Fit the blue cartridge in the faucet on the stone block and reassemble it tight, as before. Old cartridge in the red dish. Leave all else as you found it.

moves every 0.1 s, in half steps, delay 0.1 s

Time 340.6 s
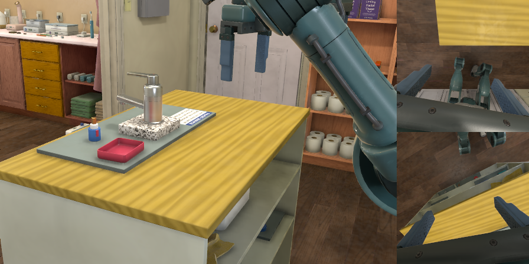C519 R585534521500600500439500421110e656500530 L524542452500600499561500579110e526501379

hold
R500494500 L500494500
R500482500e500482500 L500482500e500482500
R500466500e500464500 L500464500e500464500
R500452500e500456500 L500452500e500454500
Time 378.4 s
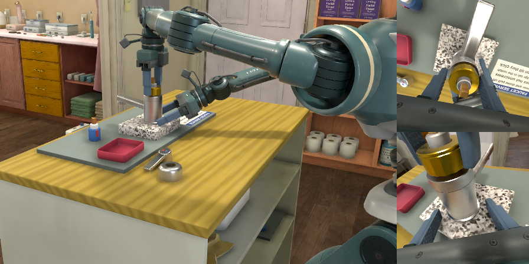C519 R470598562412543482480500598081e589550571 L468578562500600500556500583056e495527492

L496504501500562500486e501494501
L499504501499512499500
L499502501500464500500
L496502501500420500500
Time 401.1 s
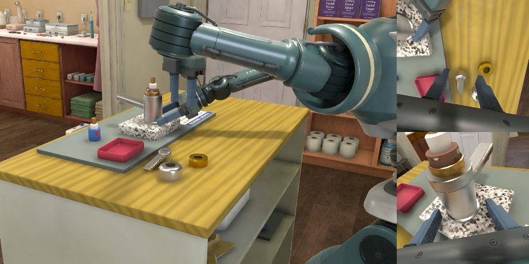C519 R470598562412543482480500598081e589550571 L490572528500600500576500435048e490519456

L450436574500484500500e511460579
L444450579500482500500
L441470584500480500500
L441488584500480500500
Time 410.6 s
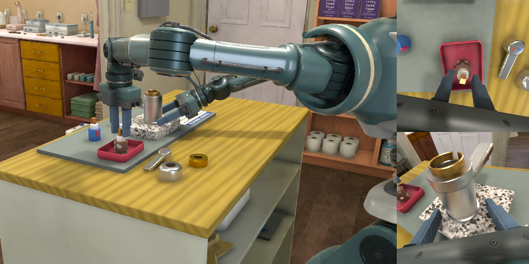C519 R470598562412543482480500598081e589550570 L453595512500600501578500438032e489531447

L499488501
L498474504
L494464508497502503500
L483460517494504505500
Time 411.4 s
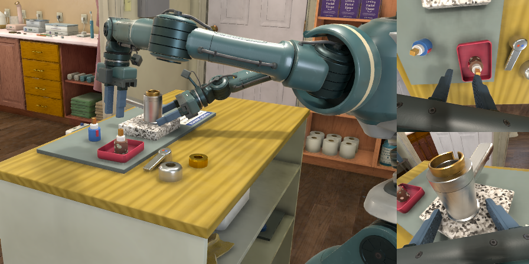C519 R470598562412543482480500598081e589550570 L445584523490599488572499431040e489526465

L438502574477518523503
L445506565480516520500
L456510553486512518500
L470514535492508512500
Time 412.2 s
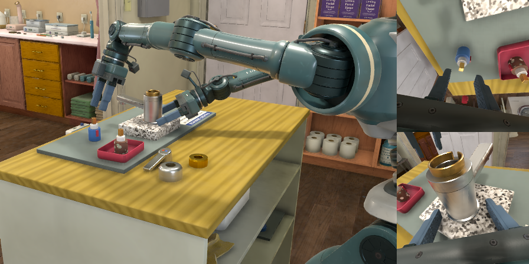C519 R470598562412543482480500598081e589550570 L432585539470592476562500422043e496531495

hold
L499504501
hold
hold
L493508501494500505490
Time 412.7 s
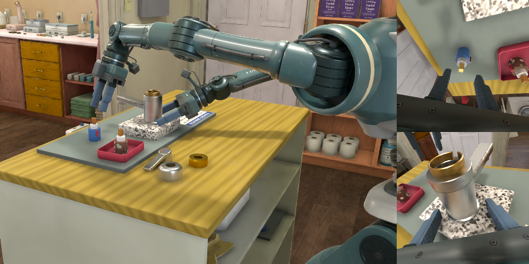C519 R470598562412543482480500598081e589550570 L432586539470592476562500422043e496531495

L490516501491500511483
L487528498491500511500
L483536493493500507500
L485536492496500504500
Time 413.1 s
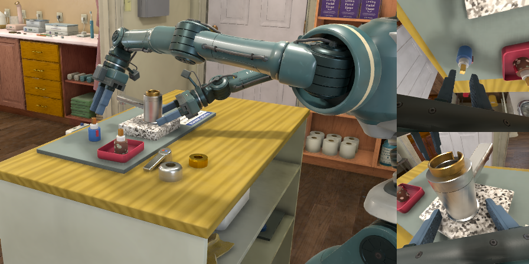C519 R470598562412543482480500598081e589550570 L429590538463588470562500422026e497534497

L489530494
L490520495
L493512498
L496506501
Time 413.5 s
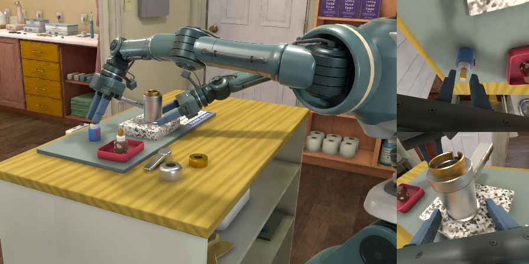C519 R470598562412543482480500598081e589550570 L428594537462588470562500422026e497536498

hold
hold
L499504501500500500474
hold
hold
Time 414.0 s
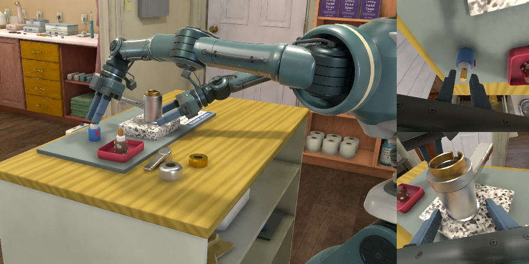C519 R470598562412543482480500598081e589550570 L428594537462588470562500422017e497536497

hold
hold
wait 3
L501494504
L505484509
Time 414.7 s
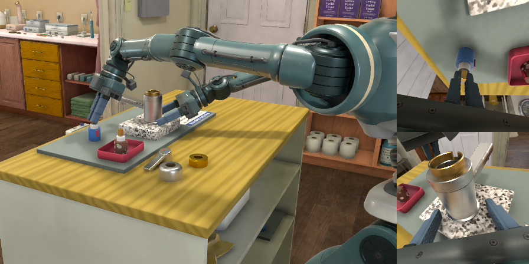C519 R470598562412543482480500598081e589550570 L428594537462588470562500422009e497536497

L511470512500506500500
L515460516500512500500
L516452518499524499500
L516450521499538499500
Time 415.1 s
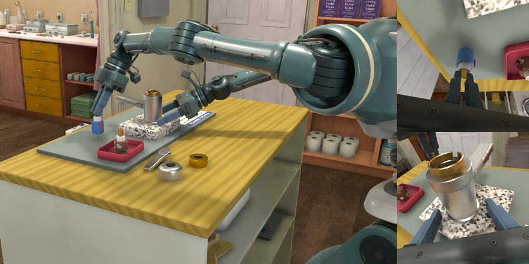C519 R470598562412543482480500598081e589550570 L431587540460588473557500418009e495529493

L514452519500554500500e485450441
L512456519501566499500e486456430
L512460519501572499500e487468428
L512460519500574500500
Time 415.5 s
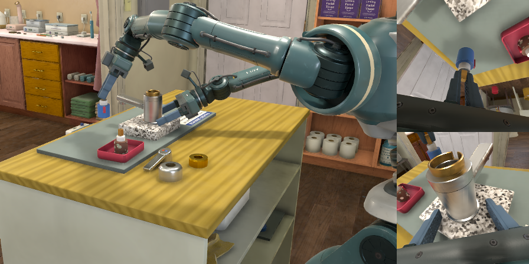C519 R470598562412543482480500598081e589550570 L434576543453588492518500402009e492520479

L513460518500574500500
L516460518499572499500
L516460518499572499500
L517460517500574500500
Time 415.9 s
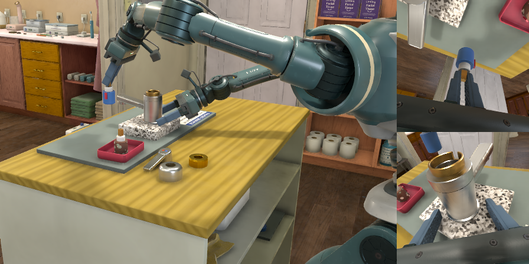C519 R470598562412543482480500598081e589550571 L439567547456588517463500407009e490518468

L522464518500574500500
L527470521500574500500
L534480526500574500500
L541488528500572500500
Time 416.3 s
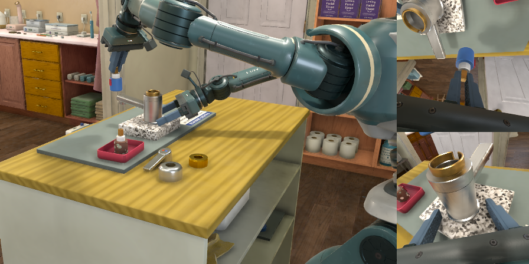C519 R470598562412543482480500598081e589550571 L445559551471588538420500440009e490520462

L551496530499572499500e500504506
L556502533499574499500
L556504533500574500500
L556506530500572500500
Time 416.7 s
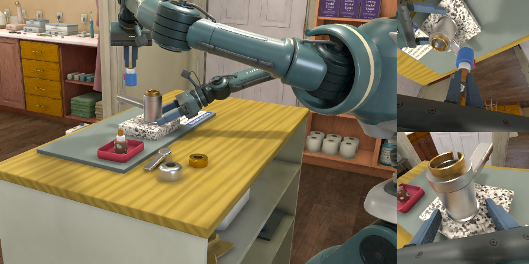C519 R470598562412543482480500598081e589550570 L456558557496588547400500490009e489522465

L551508527500566500500
L543512521500556500500
L530516516500540500500
L516518509500524500500
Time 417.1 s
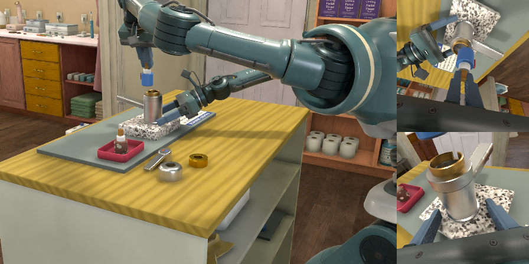C519 R470598562412543482480500598081e589550570 L467559562517588545406500535009e490524472

L505518506500512500500
L500514503
hold
hold
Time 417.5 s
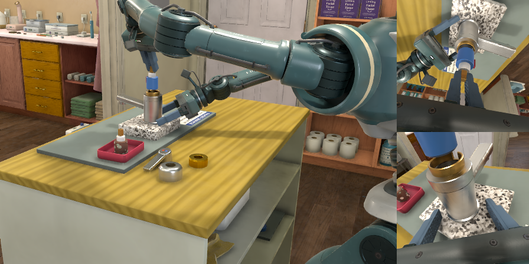C519 R470598562412543482480500598081e589550570 L469562563520588543410500543009e490525473

hold
L497504500
L499506501
L499510501
L499512501
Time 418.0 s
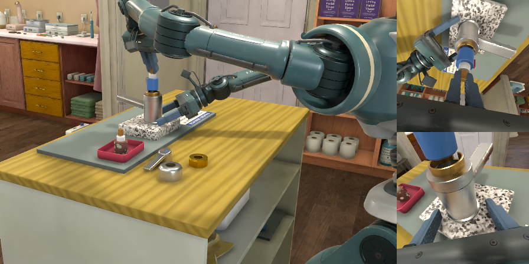C519 R470598562412543482480500598081e589550570 L469562563520588543409500542009e489526473

L499512501
L499512501
L496514501
L496514501
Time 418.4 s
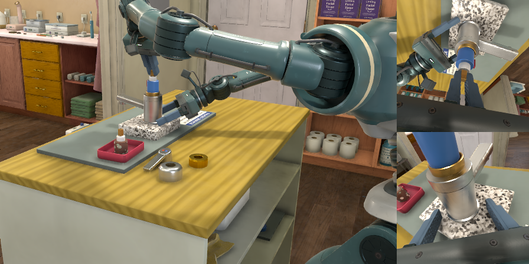C519 R470598562412543482480500598081e589550570 L469565563520588543409500542009e489527472

L499514501
L499512501
L497512500
L496514501
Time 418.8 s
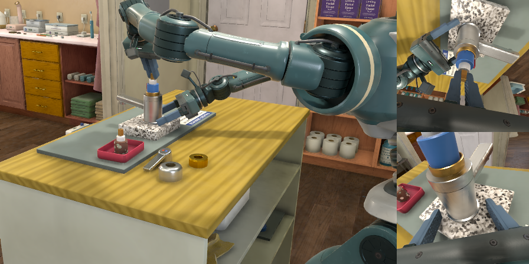C519 R470598562412543482480500598081e589550570 L469567563520588544409500542009e489528472

L499514501
L499514501
L497512500
L496512501
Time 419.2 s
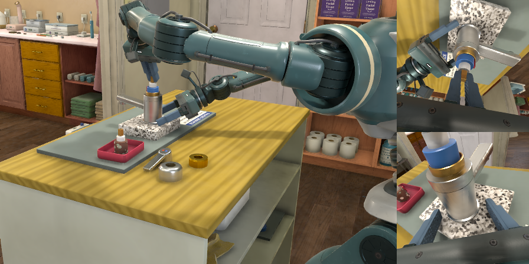C519 R470598562412543482480500598081e589550570 L469569563520588543409500542009e489529472

L496510501
L499508501
hold
hold
